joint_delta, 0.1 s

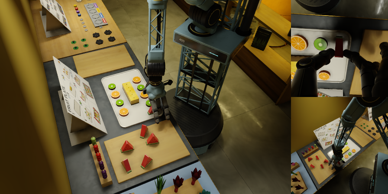R joints 13 37 16 131 -39 16 -23, 532 14 75, 0 0 -100, 49 87 0, 19, tips 0 -24 176, 30 108 169, 0 18 178, -30 108 169. Torso joints 575. Base. Camera 1249 510 1129, -52 -41 -75, -61 79 0

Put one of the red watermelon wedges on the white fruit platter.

R500500500500500500500501t500499500i500500500m500501500 B500500500
